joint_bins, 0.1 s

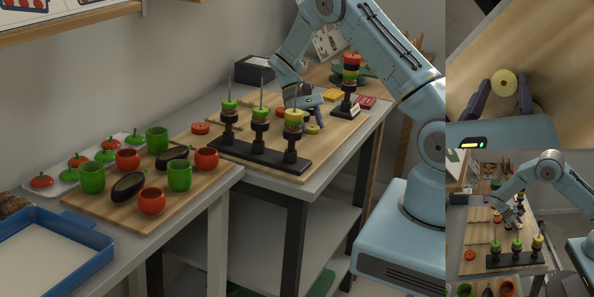R joints 19 50 -13 92 -17 93 -33, 459 -198 32, -53 33 -79, 52 85 0, 50. Torso joints 465. Camera -20 1098 636, 45 -78 -45, -86 -51 2

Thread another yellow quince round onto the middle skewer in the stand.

128 128 128 128 128 128 128 141 128
